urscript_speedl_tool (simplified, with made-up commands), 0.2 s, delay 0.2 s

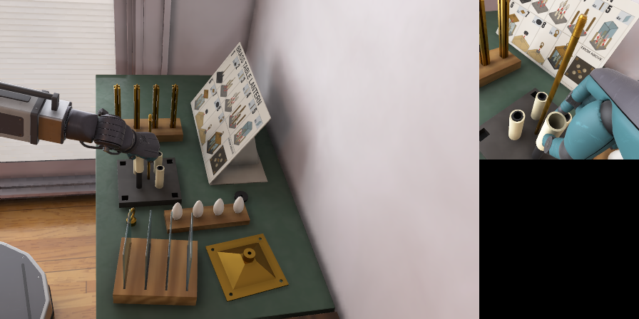R -147 967 1029, -17 94 30, 86 0 50, 5, tips 15 28 122, 16 63 122, 7 32 69, -8 28 64, -17 31 56. Base. Camera 1906, 10 67 73, 99 -15 0

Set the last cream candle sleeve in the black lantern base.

speedl(in_tool([-0.041, -0.001, 0.117, 0.05, -0.03, 0.01]), a=5)
rq_move(255)
set_thumb([0.000, 0.000, 0.000])
set_index([0.000, 0.000, 0.000])
set_middle([0.000, 0.000, 0.000])
set_ring([0.000, 0.000, 0.000])
set_little([0.000, 0.000, 0.000])
set_base([0.000, 0.000, 0.00])
